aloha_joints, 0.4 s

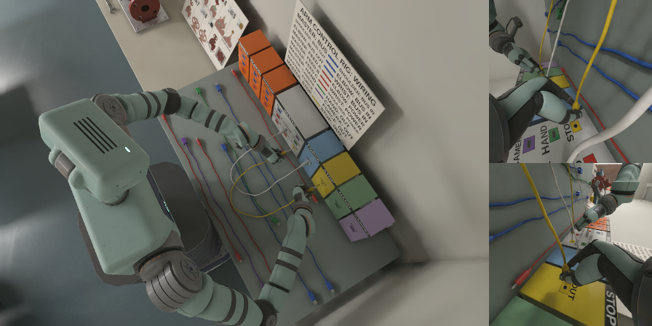R joints 26 44 -38 96 72 -36 -68, 526 -166 912, 75 1 -67, -2 100 0, 1, tips 12 30 105, 13 50 106, 6 38 52. L joints 38 26 -56 84 38 -32 -35, 524 17 864, 72 0 -69, 0 100 -1, 3, tips 13 -28 105, 13 -50 105, 6 -37 56. Torso joints 344. Base. Camera 181 -295 2058, 16 28 -95, 88 -48 1
[0.655, 0.462, -0.975, 1.462, 0.667, -0.559, -0.611, 0.03, 0.013, -0.028, 0.105, 0.013, -0.050, 0.105, 0.006, -0.037, 0.056, 0.460, 0.767, -0.664, 1.670, 1.254, -0.630, -1.191, 0.02, 0.012, 0.030, 0.105, 0.013, 0.050, 0.106, 0.006, 0.038, 0.052, 0.344, 0.000, 0.000, 0.000]

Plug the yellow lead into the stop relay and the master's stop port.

[0.684, 0.449, -0.979, 1.412, 0.687, -0.551, -0.612, 0.00, 0.013, -0.034, 0.103, 0.014, -0.044, 0.104, 0.006, -0.037, 0.055, 0.486, 0.745, -0.666, 1.629, 1.242, -0.633, -1.179, 0.00, 0.013, 0.042, 0.101, 0.015, 0.038, 0.102, 0.006, 0.038, 0.052, 0.345, 0.000, 0.000, 0.000]
